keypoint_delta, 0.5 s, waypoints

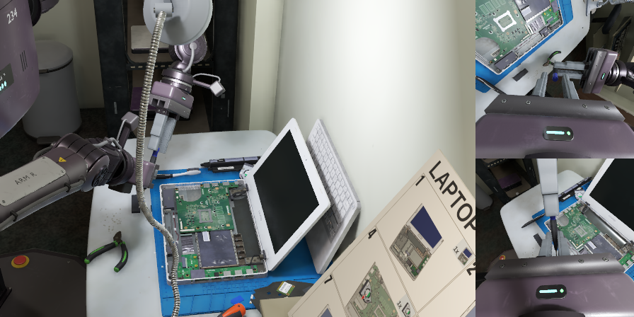R -153 767 990, 32 64 70, 92 -1 -40, 10. L -135 728 1031, -26 77 -59, -32 -64 -70, 30. Base. Camera 916, 2 59 81, 100 -4 0

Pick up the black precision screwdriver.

R500500500503500498495500502 L493522483501500500501500500 B500500500
